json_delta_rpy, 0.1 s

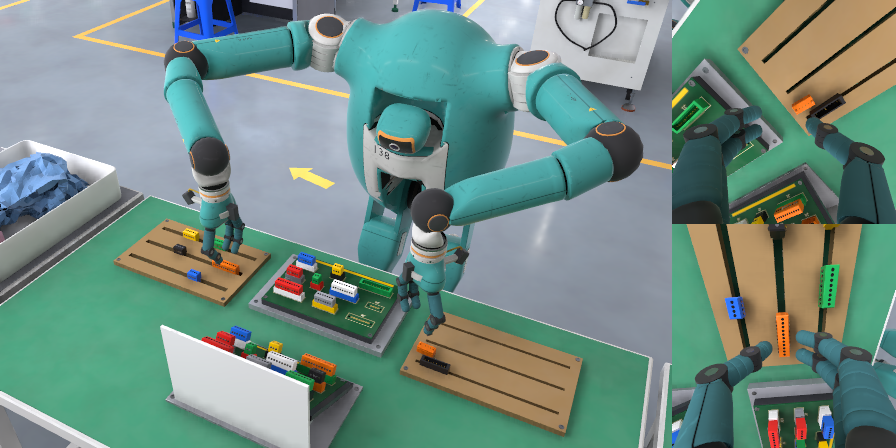R 474 -259 60, -5 0 -100, -100 0 5, 26, tips 0 -22 145, 12 21 146, -12 21 147. L 488 180 83, -2 -1 -100, 66 75 -2, 48, tips 0 33 145, 12 -32 147, -12 -32 146. Base. Camera 1302 400 880, -73 -35 -58, -44 90 2

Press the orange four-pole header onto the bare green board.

{"left": {"position": {"x": 1.7, "y": 6.4, "z": -3.1}, "rotation": {"roll": 0.3, "pitch": -0.2, "yaw": 3.5}}}
